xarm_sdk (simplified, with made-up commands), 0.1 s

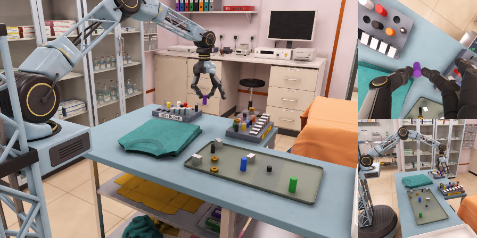R 908 -157 158, 2 -4 -100, 41 -91 4, 16, tips 0 -21 176, 30 95 176, 0 18 178, -30 95 176. Base. Camera -392 -756 537, 81 47 -34, 50 -86 0
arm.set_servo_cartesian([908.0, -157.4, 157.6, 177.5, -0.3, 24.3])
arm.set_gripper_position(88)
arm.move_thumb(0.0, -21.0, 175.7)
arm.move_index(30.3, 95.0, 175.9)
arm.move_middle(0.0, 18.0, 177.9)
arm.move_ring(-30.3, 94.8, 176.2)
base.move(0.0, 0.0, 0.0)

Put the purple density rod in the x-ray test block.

arm.set_servo_cartesian([948.7, -103.4, 157.6, 177.4, -0.8, 35.3])
arm.set_gripper_position(5)
arm.move_thumb(0.0, -7.4, 170.2)
arm.move_index(30.3, 94.6, 176.1)
arm.move_middle(0.0, -2.4, 169.1)
arm.move_ring(-30.3, 94.1, 175.8)
